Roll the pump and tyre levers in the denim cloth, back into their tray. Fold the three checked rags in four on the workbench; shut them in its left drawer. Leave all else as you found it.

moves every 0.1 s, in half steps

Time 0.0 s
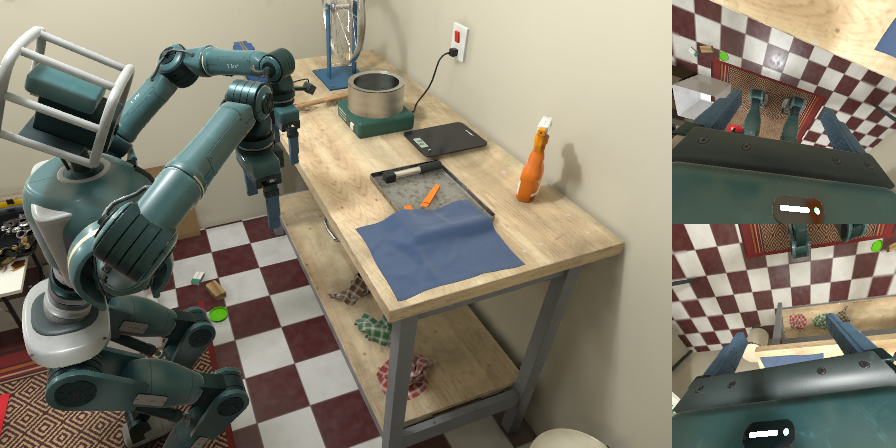C538 R463642442500600500454500589110e433606375 L466656523500600500545500411110e400614557

hold
B502498499
B507494498
B515488495
B522482493
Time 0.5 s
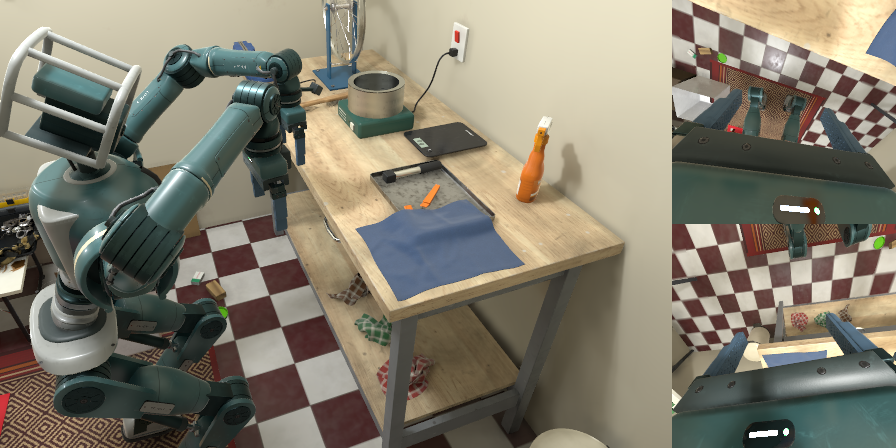C538 R468642439500600500455500589110e436606374 L471656521501600500544500410110e404614556

B529476491
B534472489
B537469488
B540467487
B541465486
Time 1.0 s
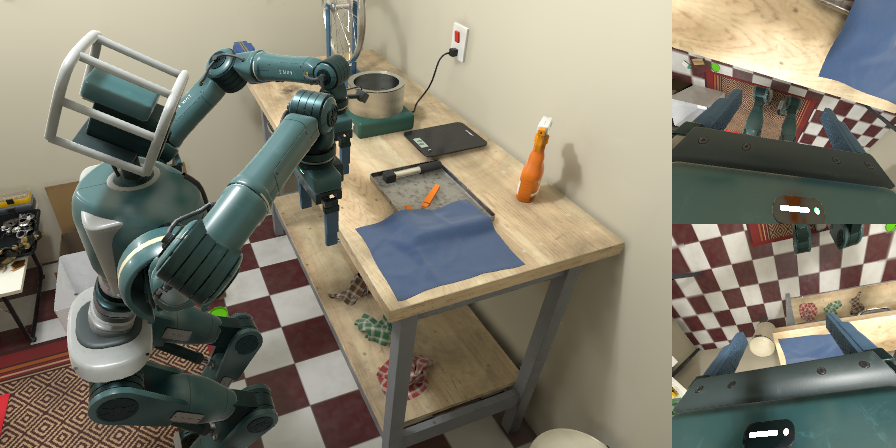C538 R492642428500600500459500591110e456606365 L499656510501600500540500408110e432614548

B541465486
B540466487
B538468488
B534472489
B530476490
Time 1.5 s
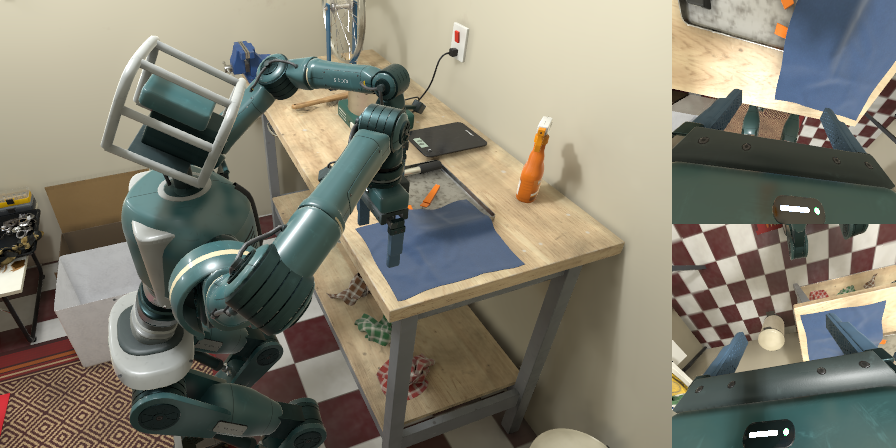C538 R517643415500600500464500593110e479606354 L528656496500600500536500407110e463614538

B524480492
B517485495
B510492497
hold
hold
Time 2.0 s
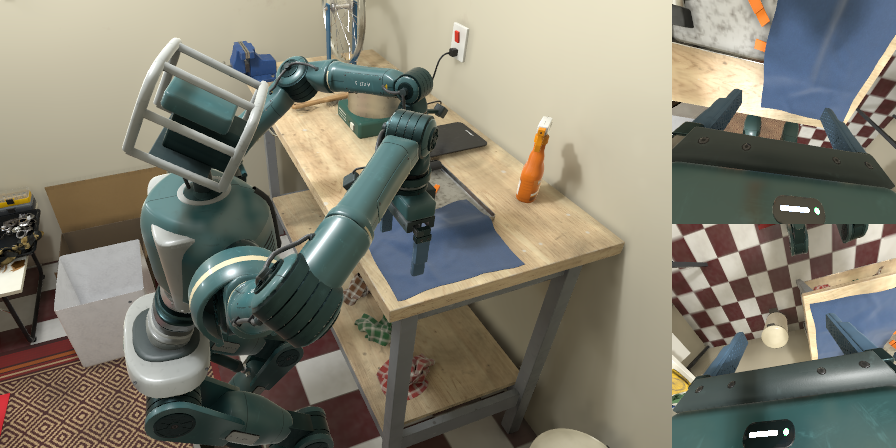C538 R525642412500600500465500594110e487606349 L537656492500600500534500406110e475614534

hold
hold
hold
hold
R500506508 L501502507500500500460
R501512518 L504504518500500500460
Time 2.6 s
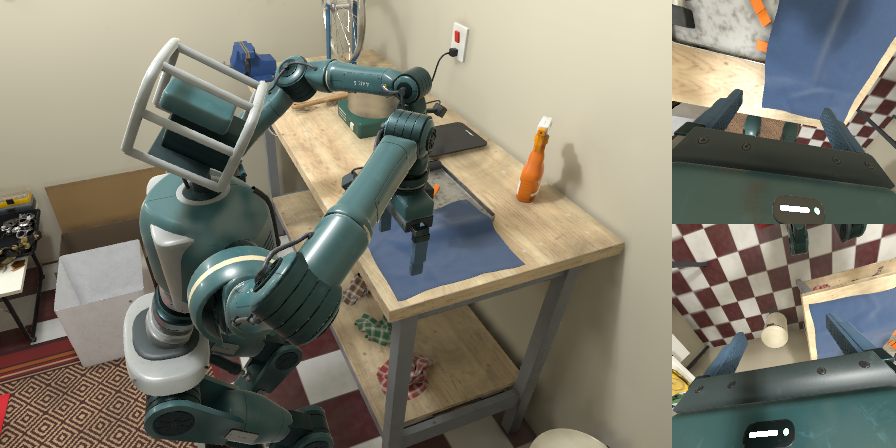C538 R524643413500600500465500594110e487606350 L537657493501600500534500406104e475614534

R502524534 L505506537500500500460
R502534548 L507508551500500500460
R503540558 L511512564500500500460
R504544565e533490540 L513514571500500500460
R504548568e547502541 L511512572500500500462
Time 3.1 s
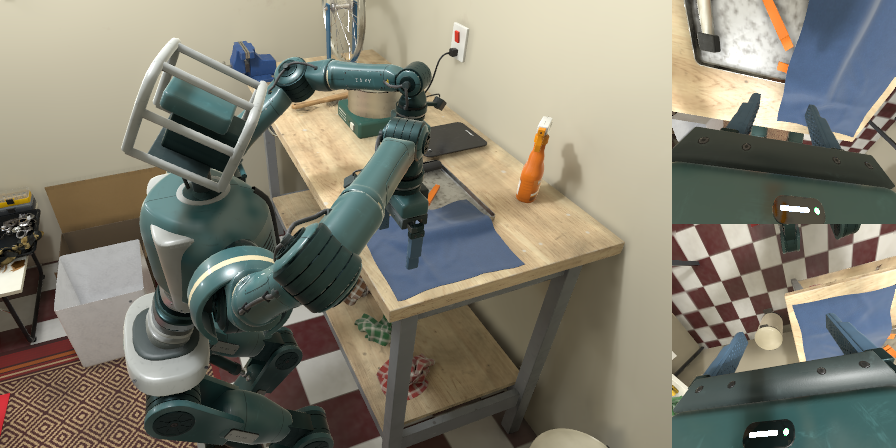C538 R525654428500600499465501594110e493603358 L540659509501600500534500406059e473618541

R503548567e556510541 L511512572
R503548567e559516544 L513514571
R503548567e558520546 L513514571
R504548568e557524551 L511512572
R504546565e556526552 L510512571
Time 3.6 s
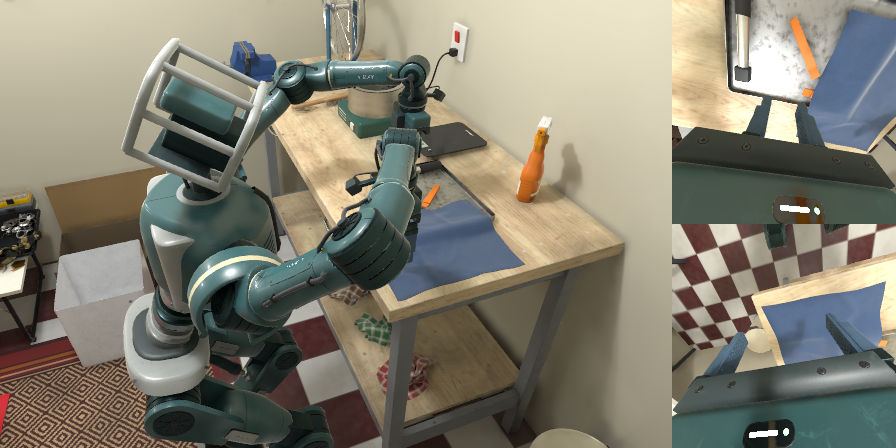C538 R526667446500600499465501594110e508607372 L543663529501600500534500406034e472622548

R504550562e561542549 L511518567
R502554557e578578544 L513522562
R502554542e580604534 L510528551
R502548528e572618526 L508532543
R501526513500502500500e542582515 L506532535
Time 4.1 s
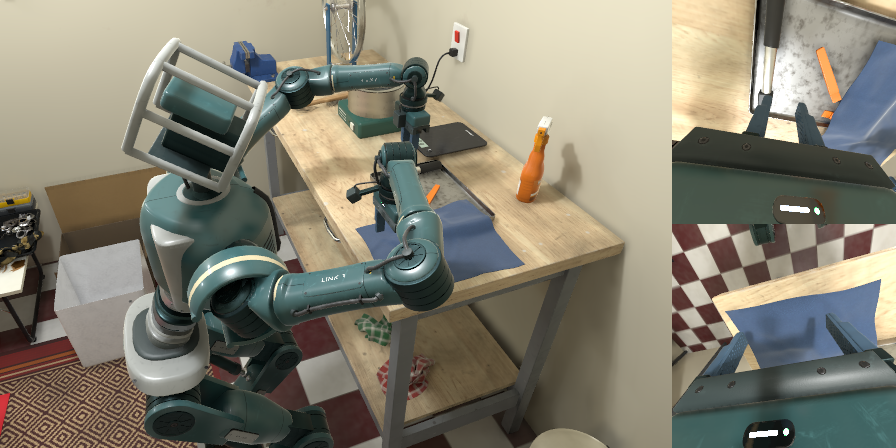C538 R527680458500600500465500594110e528629383 L545669543500600500534500406034e472627552

R501508501e514532503 L505518523
hold
hold
hold
R500502500
R499504501
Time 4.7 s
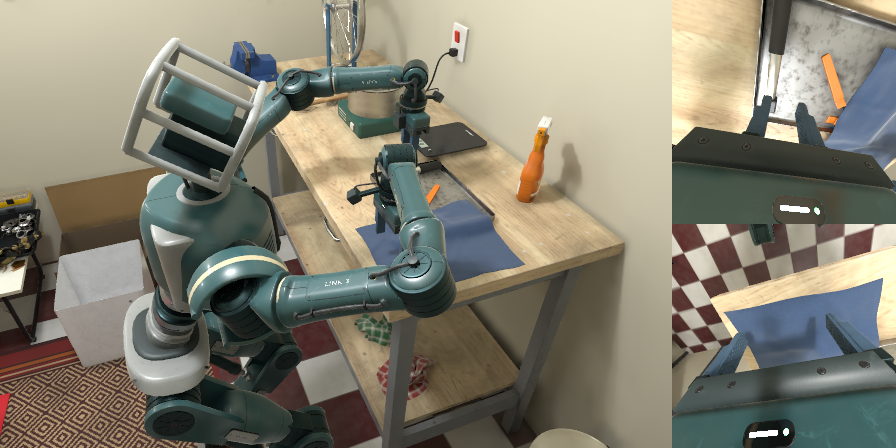C538 R527681458500600500466500594110e530633384 L546671546501600500534500406034e472628553

R499506501
R500510503
R499510501
R499510501501502499500
R500506500
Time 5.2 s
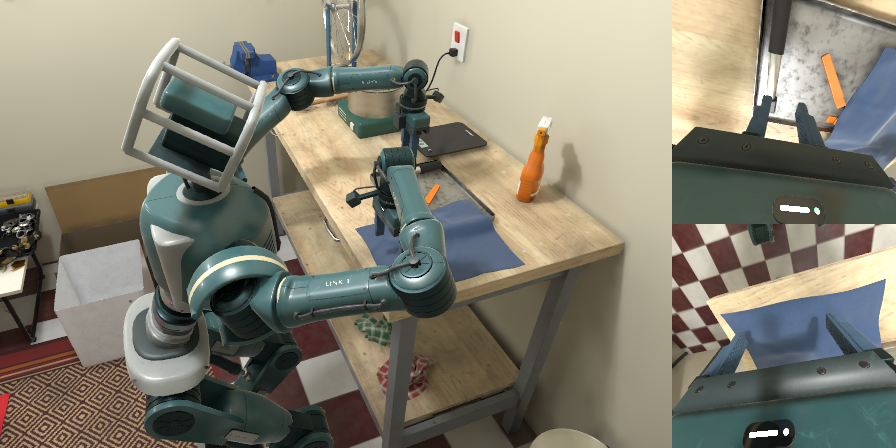C538 R526683459500600500466500594110e530634384 L546671546501600500534500406034e472628553

hold
hold
hold
R500496492e495490491
R502492482e488480479
R501486466e480472464
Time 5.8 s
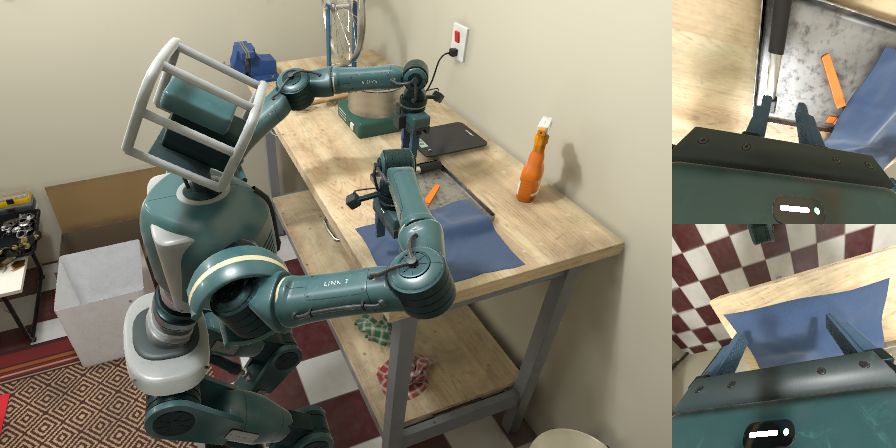C538 R527682457501600500467500594110e529632381 L546671546501600500534500406034e472628553

R502480451e471466450
R503476436e462464437
R501472429500498503500e456468434
R501470426e456482434
R501470426
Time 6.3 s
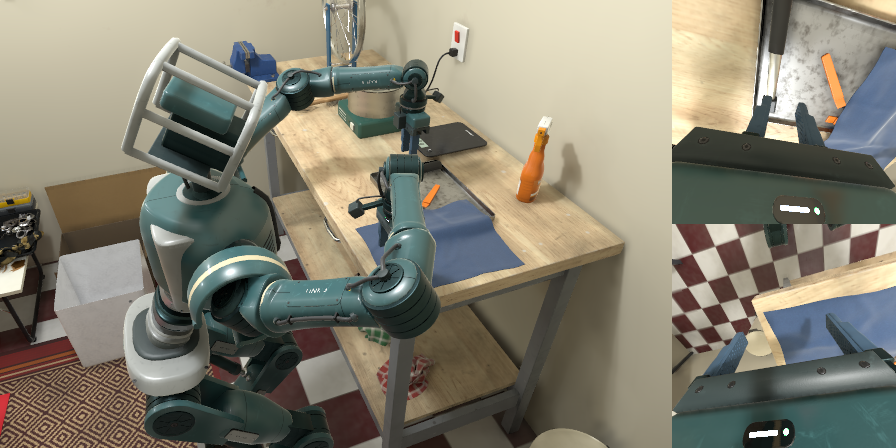C538 R527676441500600501466499594110e518624364 L546671546500600500534500406034e472628553

R503472428
R503474428
R501476435
R501478446
R502484462 L500502500
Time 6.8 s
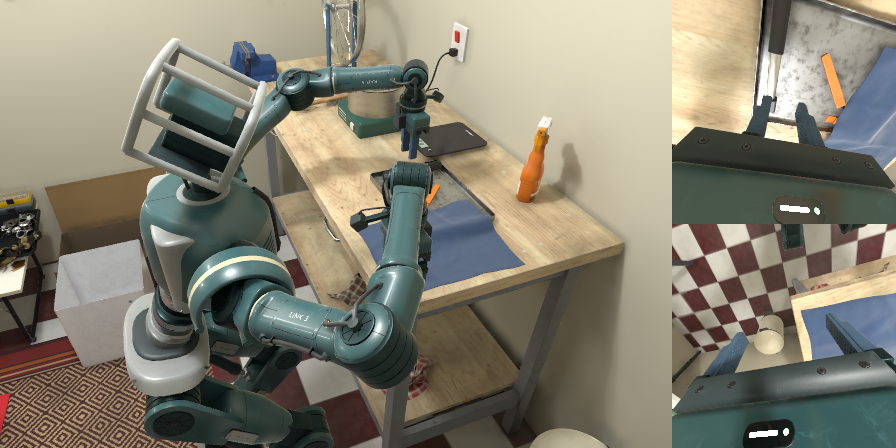C538 R528669422500600501466499594110e510628349 L546671546501600500534500406034e472628553

R502490476
R500496489
hold
hold
hold
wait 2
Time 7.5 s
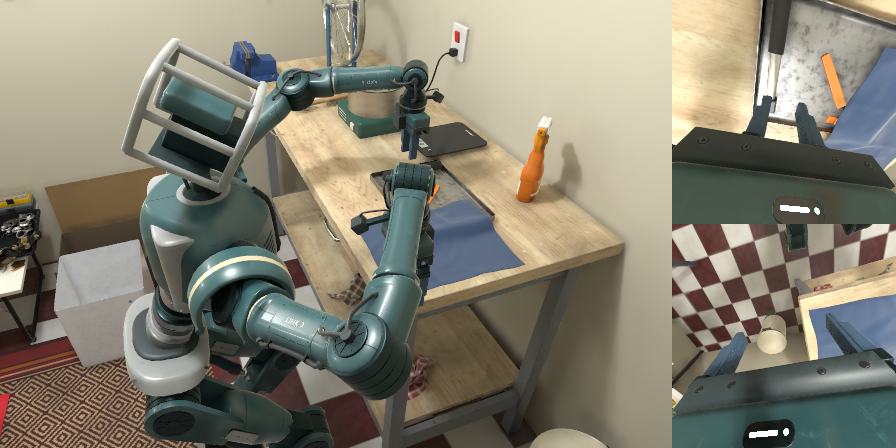C538 R528667418500600500466500594110e508629347 L546672546501600500534500406034e472628553

R501500499
R502500496
R502498493500502500500
R504498490500506500500
R506496486501508499500
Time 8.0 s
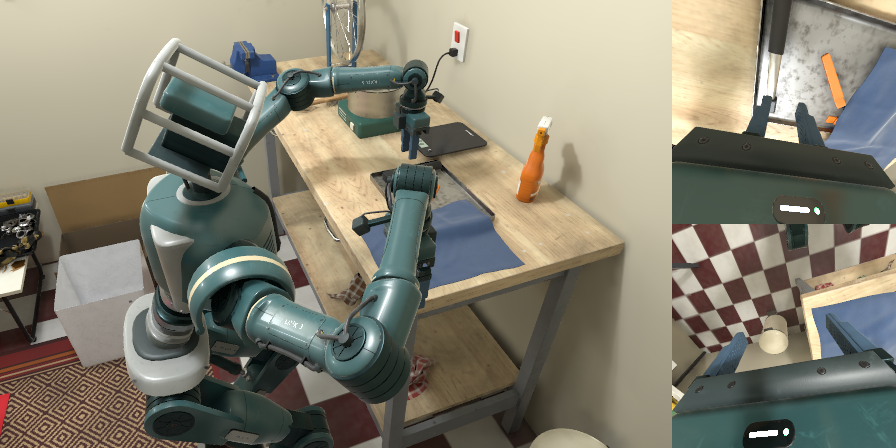C538 R529667416500600500469500595110e508630346 L546672546501600500534500406034e472628553

R507496482501508499500e483498486
R506496477501510499500e481498483
R508496476501512499500e479500481
R508498473503514500500e478504480
R508496470504514499500e475506477
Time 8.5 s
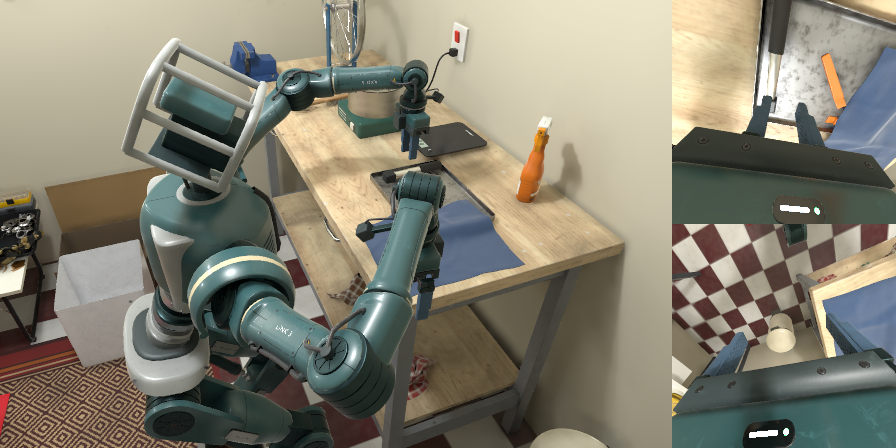C538 R531666409501600503479497598110e502630342 L546672546500600500534500406034e472628553

R508496468504514499500e474508475
R506498466506516500500e474512475
R506500466508518500500e472518474
R506502466510516502500e472520474
R505504468510516502500e474524475
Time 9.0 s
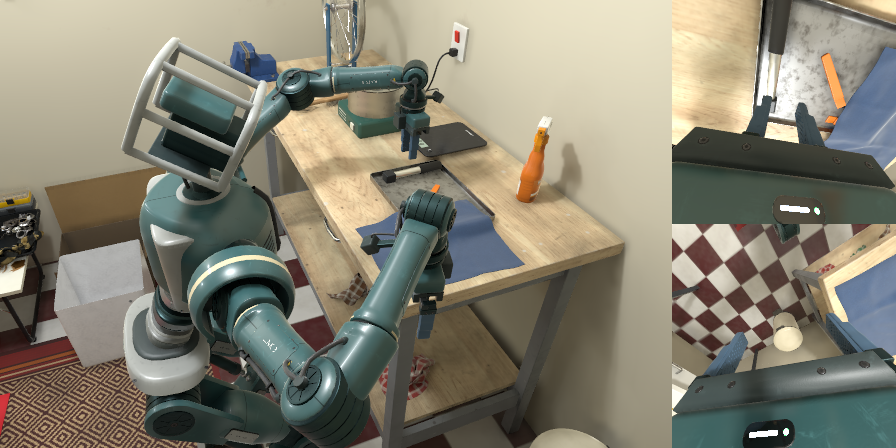C538 R532666400501599511495489599110e495634334 L546672546501600500534500406034e472628553

R505506470511516503500e474526475
R505508473514516503500e476530478
R503510475514514503500e478534480
R503514480515512505500e483540483
R503516486517510506500e489544486
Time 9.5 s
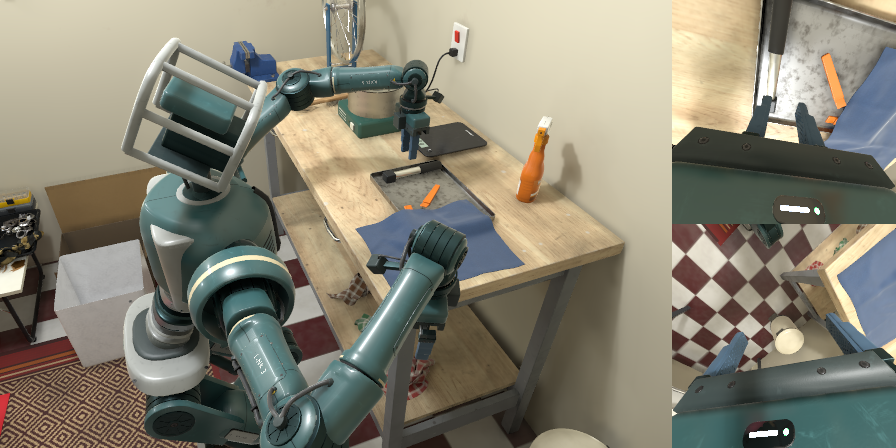C538 R533669394500597525509475596110e488644328 L546672546500600500534500406034e472628553

R503518494517508506500e495548489
R501520501517506506500e500546494
R503520509515504507500e506544497
R504518516517500506500
R504518524517496506500e518546507 Le500500500
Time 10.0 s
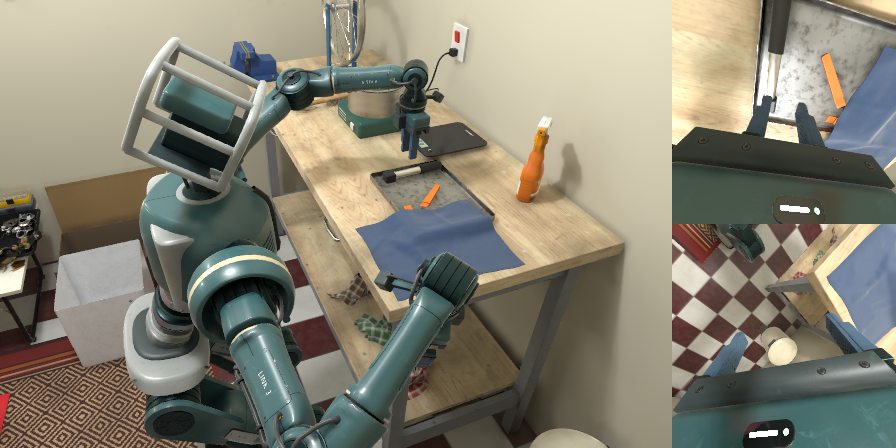C538 R534674396495591541514460591110e489658327 L546672546501600500534500406034e472628553

R504516533515494507500e522538509
R502512540514492506500e528534515
R502510545513490507500e536534521
R502508551511488506500e541528525
R500504555508486503500e545520529
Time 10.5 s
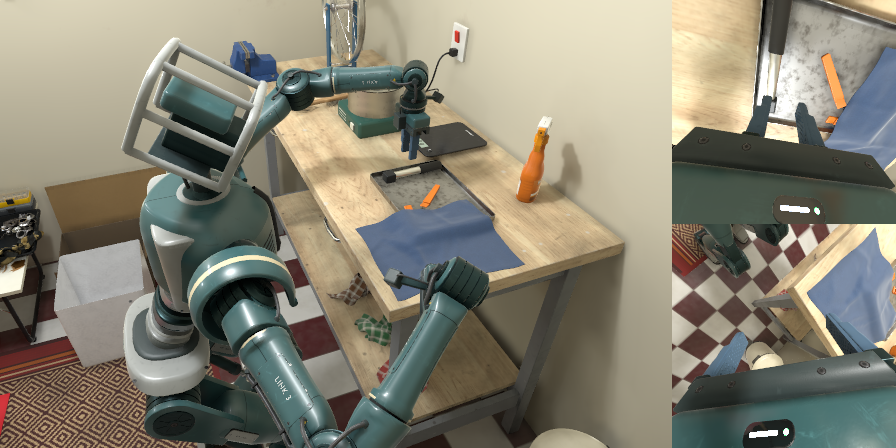C538 R535677408485585550508450586110e498668332 L546672546500600500534500406034e472628553

R497500558504484502500e546512531
R495496558503482500500e546502533
R492494558500482500500e545494535
R492494558499482499500e544488538
R492494555496482496500e543482539
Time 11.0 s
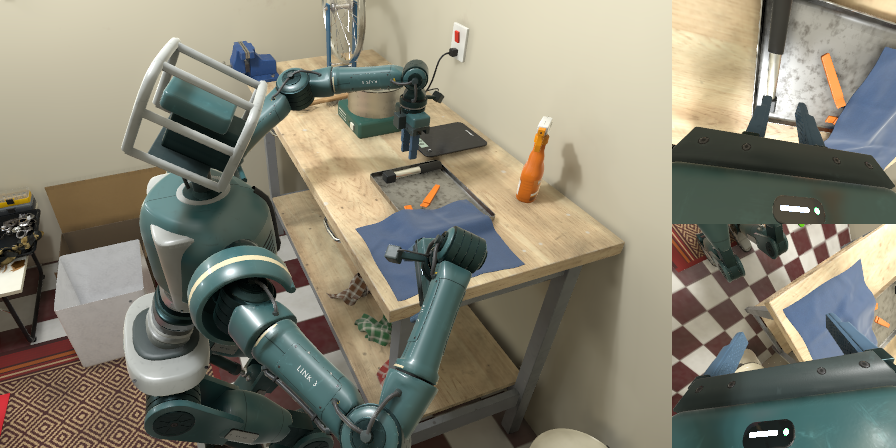C538 R533676424477585547492451587110e511668342 L546672546500600500534500406034e472628553

R489492552493484496500e540472539
R486490546492484494500e536466538
R488492542490484493500e533462537
R489494538487488493500e529458536 Le499500499
R489492532485490490500e522454532
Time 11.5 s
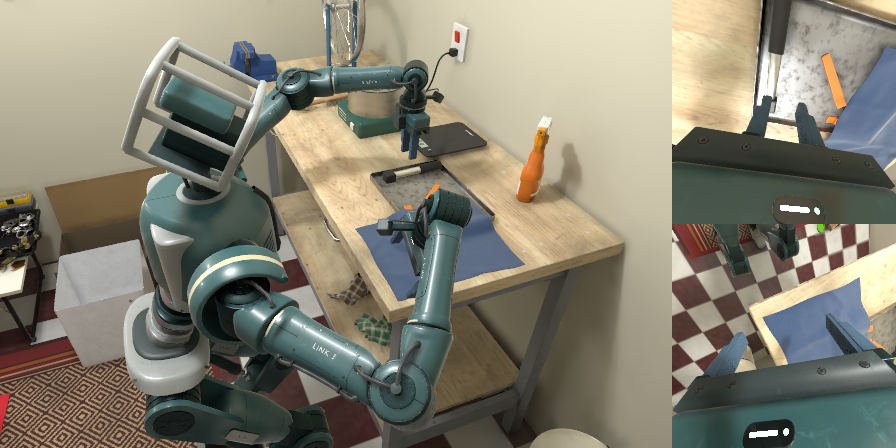C538 R530674435476590535478460589110e521658352 L546672546500600500534500406034e472628553

R491492528486490488500e518450533
R492494524485490490500e514452529
R495494518485492490500e511454529
R497494514485496487500e505452526
R498494510485498487500e501452521
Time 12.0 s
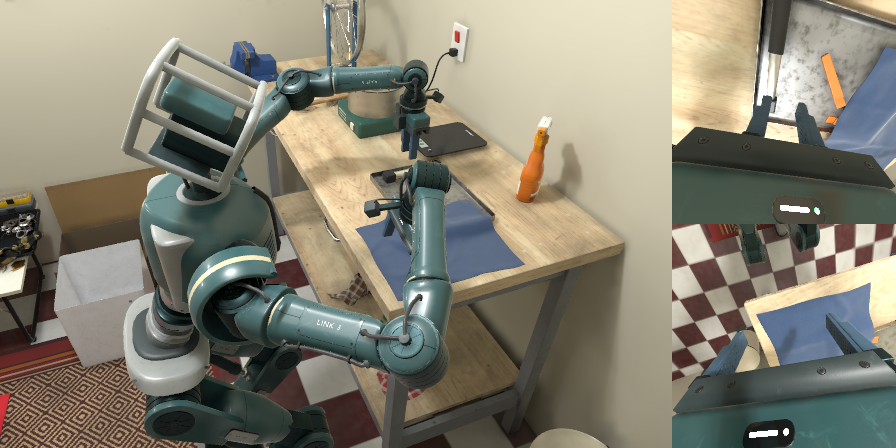C538 R528672442486597518467478592110e525645361 L546672546501600500534500406034e472628553

R500494508486498488500e500454523
R501496507487498490500e498460521
R503496503489498491500e495462518
R503494500489500491500e494466514
R503494500489500491500e493468513
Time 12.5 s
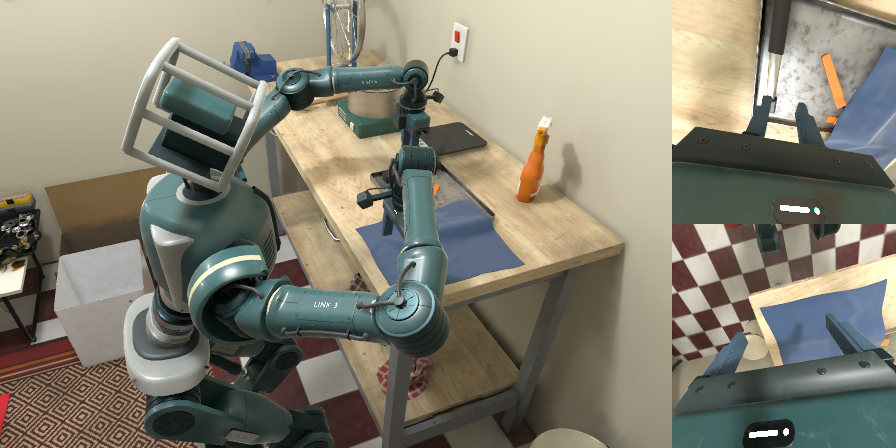C538 R529671443495600506465493593110e524634366 L546672546500600500534500406034e472628553

R503496500490500493500
R503496500494502494500e494478508
R503498497494502494500e493480504
R501498499496500496500e496486504
Re497492503
